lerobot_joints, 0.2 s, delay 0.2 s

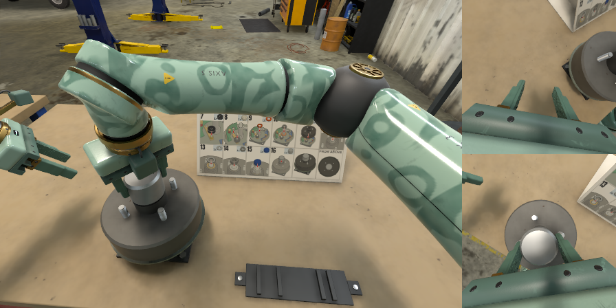R joints 105 2 -83 91 -135 110 25, 476 88 992, 22 11 -97, 48 -88 1, 64. L joints 87 57 -69 89 -108 86 -57, 593 274 956, 25 -44 -86, -88 -47 -1, 56. Torso joints 256. Base. Head -12 42. Camera 183 -17 1297, 73 -15 -67, -21 -98 0
{"right_j1.pos": 104.7, "right_j2.pos": 1.6, "right_j3.pos": -82.9, "right_j4.pos": 91.4, "right_j5.pos": -134.9, "right_j6.pos": 110.3, "right_j7.pos": 24.8, "right_grip.pos": 58, "left_j1.pos": 86.9, "left_j2.pos": 56.5, "left_j3.pos": -69.1, "left_j4.pos": 89.4, "left_j5.pos": -107.7, "left_j6.pos": 86.0, "left_j7.pos": -57.4, "left_grip.pos": 51, "t1.pos": 256.3, "forward.pos": 0.0, "left.pos": 0.0, "turn_left.pos": 0.0, "pan.pos": -11.9, "tilt.pos": 42.1}

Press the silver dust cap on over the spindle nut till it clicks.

{"right_j1.pos": 104.2, "right_j2.pos": 1.4, "right_j3.pos": -83.3, "right_j4.pos": 91.2, "right_j5.pos": -135.1, "right_j6.pos": 110.0, "right_j7.pos": 25.0, "right_grip.pos": 48, "left_j1.pos": 86.9, "left_j2.pos": 56.5, "left_j3.pos": -69.1, "left_j4.pos": 89.3, "left_j5.pos": -107.7, "left_j6.pos": 85.9, "left_j7.pos": -57.4, "left_grip.pos": 51, "t1.pos": 256.3, "forward.pos": 0.0, "left.pos": 0.0, "turn_left.pos": 0.0, "pan.pos": -11.8, "tilt.pos": 42.1}
